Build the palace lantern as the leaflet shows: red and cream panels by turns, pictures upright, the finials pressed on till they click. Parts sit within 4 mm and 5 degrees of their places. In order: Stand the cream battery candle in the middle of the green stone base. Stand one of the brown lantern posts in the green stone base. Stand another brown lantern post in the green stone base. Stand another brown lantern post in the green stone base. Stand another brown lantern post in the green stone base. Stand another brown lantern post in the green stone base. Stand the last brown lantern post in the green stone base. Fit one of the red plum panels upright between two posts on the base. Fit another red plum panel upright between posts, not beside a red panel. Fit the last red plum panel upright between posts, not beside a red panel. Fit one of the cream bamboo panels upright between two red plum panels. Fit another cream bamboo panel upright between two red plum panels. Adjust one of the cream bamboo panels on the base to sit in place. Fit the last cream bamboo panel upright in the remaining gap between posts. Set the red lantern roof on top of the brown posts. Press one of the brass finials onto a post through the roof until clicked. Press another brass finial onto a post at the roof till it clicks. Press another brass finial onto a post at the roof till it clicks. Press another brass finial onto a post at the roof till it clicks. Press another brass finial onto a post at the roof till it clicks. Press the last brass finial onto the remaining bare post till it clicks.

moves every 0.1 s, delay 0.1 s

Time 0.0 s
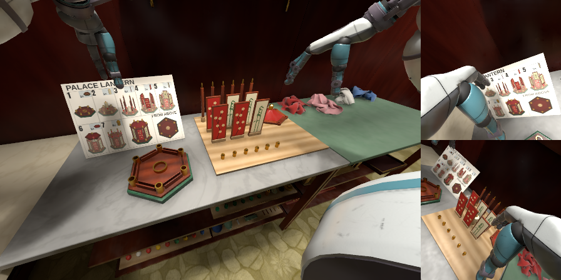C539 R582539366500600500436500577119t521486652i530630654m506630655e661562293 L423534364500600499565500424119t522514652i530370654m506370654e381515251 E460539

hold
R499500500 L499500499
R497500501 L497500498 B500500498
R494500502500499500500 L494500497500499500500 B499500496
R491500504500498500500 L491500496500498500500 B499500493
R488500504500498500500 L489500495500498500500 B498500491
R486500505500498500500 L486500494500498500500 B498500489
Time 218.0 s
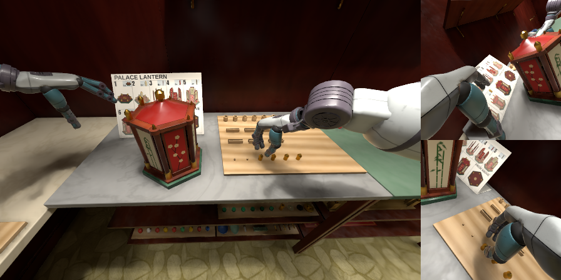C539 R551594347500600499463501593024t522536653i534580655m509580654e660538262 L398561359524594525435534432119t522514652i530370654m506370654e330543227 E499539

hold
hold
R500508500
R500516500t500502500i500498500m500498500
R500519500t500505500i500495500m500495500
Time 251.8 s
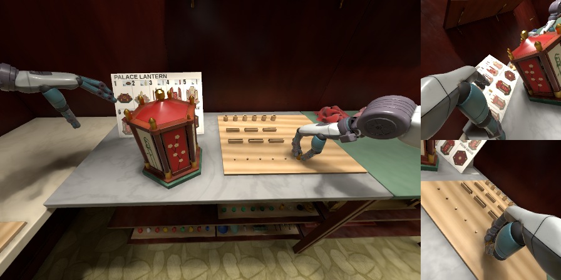C539 R590601347500600499464500593006t521543653i534568655m509571655e671542233 L398560359524594525435534432119t522514652i530370654m506370654e330543227 E499539

R499480500
R494468499
R486460498
R477458497t502513496m499494497
R469459497
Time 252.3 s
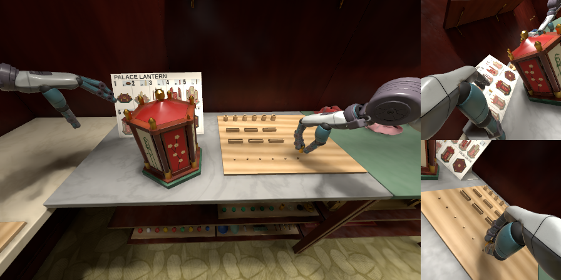C539 R587588347499600500464500593006t521543653i534568655m509571654e670540235 L398560359524594525435534432119t522514652i530370654m506370654e329543227 E499539

R464462496t502514496i498492497m500493497
R462464495t503516496m500493497e491487529
R461466495t503516495i498491497e489484531
R459466495
R458469495i498491496m499492496
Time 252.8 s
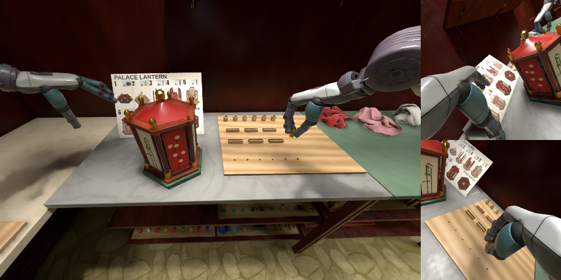C539 R568568345500600500464500593005t521543653i534568655m509571654e666535249 L398561360524594525435534432119t522514652i530370654m506370654e330543227 E499539

R458469495
R457470495e481482535
R457470494500499501500e478478534
R457470494
R457471495
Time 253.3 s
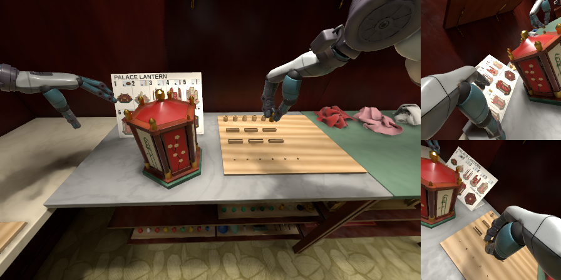C539 R545551342499600500464500593005t521543653i534567654m508570654e656526268 L398561359523594525435534432119t522514652i530370654m506370654e330543227 E499539

R457472495t502514495i498492497m500493497
R456472495t502512496i498493497m500494497e470476532
R455472494i498493498m500495498e468474530
R454474493t502511497i498494498e465474529
R453478493e463475528
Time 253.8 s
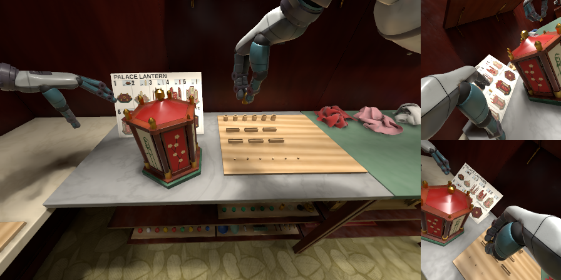C539 R521535339499600500463500593005t521543653i534567654m509570654e639513286 L398560359523594525435534432119t522514652i530370654m506370654e330543227 E499539

R452483494e460477527
R451492494t502513496i499493497m500494497e460482526
R451502494t502511497i499494498m500495498e459487525
R457515495t502512497i499493498e465495522
R466526496501500501500i498494498e476503517
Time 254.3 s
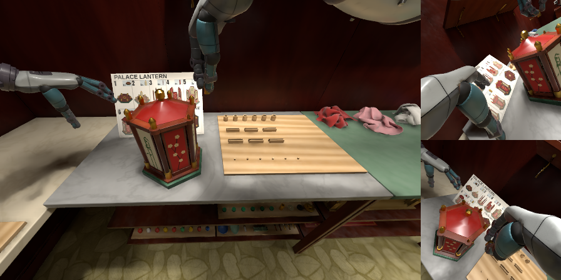C539 R495529335500600499463500593005t521543653i534567655m509570654e618502301 L398560359523594525435534432119t522514652i530370654m506370654e330543227 E499539

R480527497t502513496i498493497m500494497e488508511
R492521498t502515496i498492497m500493497e496509506
R498511499t502516495e500505502
R500504500t502511497i498494498m500495498
hold
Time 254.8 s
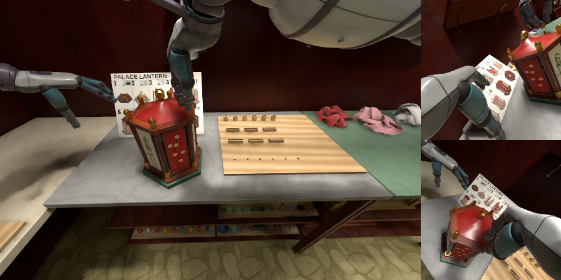C539 R485540334499600500463499593005t521543653i534567655m509571654e610504307 L398560359524594525435534432119t522514652i530370654m506370654e329543227 E499539

hold
R500503500500500501500t502515495i498492496m499493496
R499505500t502516495i498491496m499492496
R499506500500500501500t502517494i498490496m499491496
R500505500t502517495
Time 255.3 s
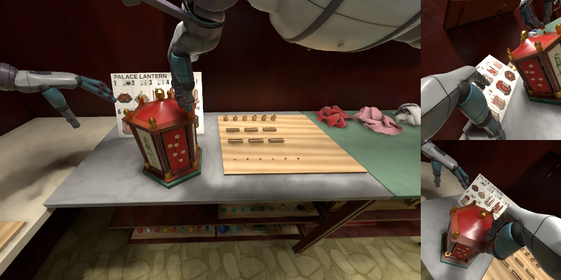C539 R485541334498600500463499593005t521543653i534567654m509570654e610505307 L398560359524594525435534432119t522514652i530370654m506370654e330543227 E499539

R500506500
R500506500
R500507500
R500507500
R500508500
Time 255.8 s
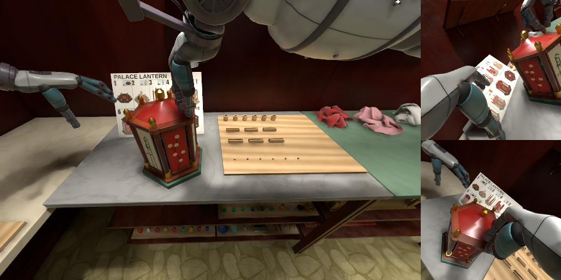C539 R485544334498600500463499593004t521544653i534566654m509570654e611507307 L398560359524594525435534432119t522514652i530370654m506370654e330543227 E499539

R500509500
R500510500t503518494m500491496
R500511500t503520493i497490496m500490496
R500511501t503523492i497488496m499489495
R501510501t502524491
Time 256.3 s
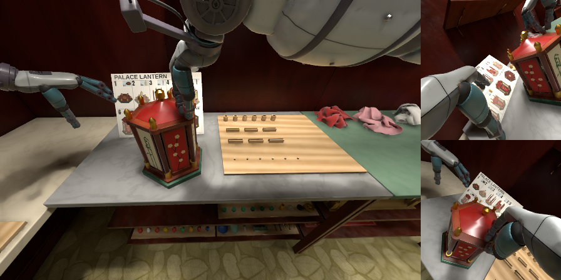C539 R484546334497600501464498593004t521544653i534566654m509570654e611509308 L398560359524594525435534432119t522514652i530370654m506370654e329543227 E499539

R501506501
R500502501e501497499
R500498501
R500494500
R500494499t502517494i497493497m500491496
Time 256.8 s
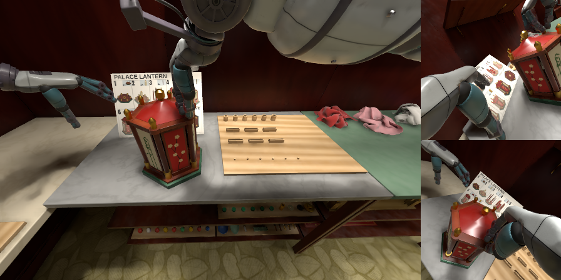C539 R485546334498600500463499593003t521544653i535565654m508571654e611508307 L398560359524594525435534432119t522514652i530370654m506370654e330543227 E499539

Rt502518494m500490496
Rt503521493i497492496m500489495
Rt503523492i497490496m500488495
Rm500487494
R500499500
R500501500t502517495i497492497m500490496
R500502500t500506499i499497499m500497499
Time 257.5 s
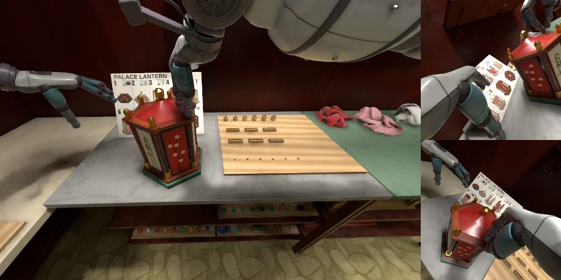C539 R485545334498600501463499593003t521545653i534565655m509571655e611507307 L398560359524594525435534432119t522514652i530370654m506370654e330543227 E499539

R500501500t500500499i500501500m499500500
Rt500500499m500501500
Rt500499499i500501499
Rm500501500
R500499500t500499500i500501499m500501499
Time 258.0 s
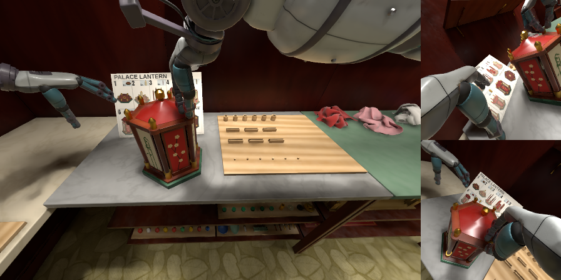C539 R485545334498600501463499593007t521543653i535568654m509573655e611508307 L398560359524594525435534432119t522514652i530370654m506370654e330543227 E499539

R500492500t500496500i500506500m500505499
R501483500t500497500i500506500m500503499
R507473500t500495500i499509500m500505500
R516467501t500494500i499509500m500506500e511486488
R529470503t500491500i499510500m500509500e523491482
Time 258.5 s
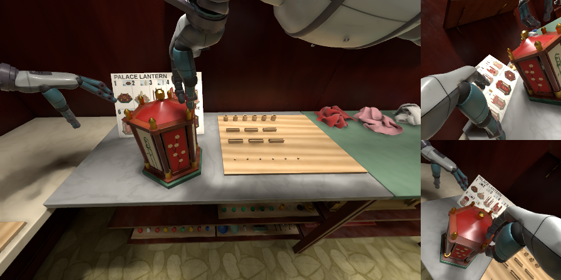C539 R487537334498600501463499593018t521538653i534576654m508578654e612505306 L398560359524594525435534432119t522514652i530370654m506370654e330543227 E499539

R540477505t501490500i500511500m500510500e532501479
R546488506t501489500i500511500m500510500e535508477
R548496507t500489500i500511500m501511500e537512475
R548501506t500489500i500511500m501510500e538515473
R547503506t500493500m500506500e536515472
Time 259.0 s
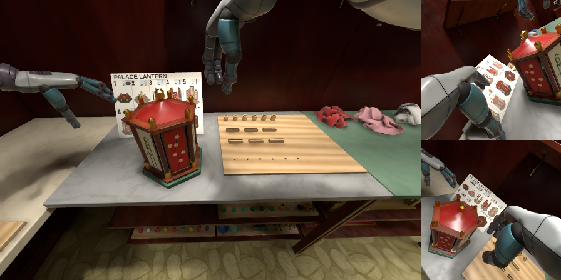C539 R509528337497600501463498593050t521523653i534593654m509594654e628506294 L398560359524594525435534432119t522514652i530370654m506370654e329543226 E499539

R545502505
R541499505
R531496504500500499500
R520496503
R509497501
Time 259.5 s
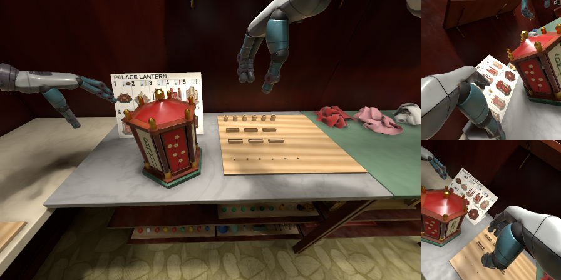C539 R530528339497600501463498593060t521517653i534598654m509598654e644513281 L398560359524594525435534432119t522514652i530370654m506370654e329543227 E499539

hold
hold
hold
hold
hold
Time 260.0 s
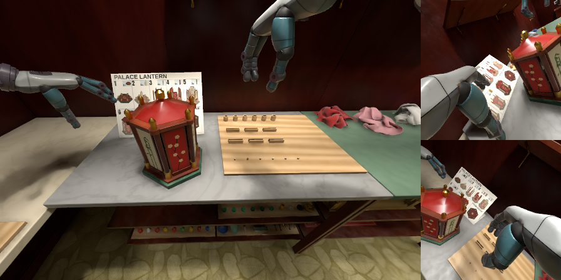C539 R531528340498600500463499593060t521517653i534598654m509598654e645514280 L398560359524594525435534432119t522514652i530370654m506370654e330543227 E499539

hold
hold
hold
hold
hold
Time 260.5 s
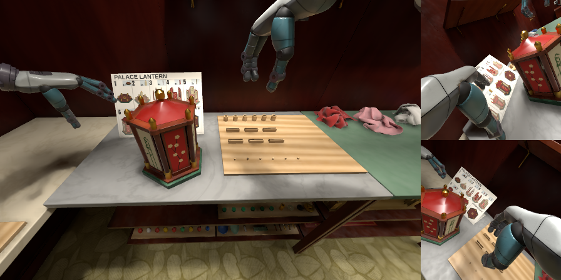C539 R531528340498600500463499593060t521517653i534598654m509598654e645514280 L398560359524594525435534432119t522514652i530370654m506370654e330543227 E499539

done
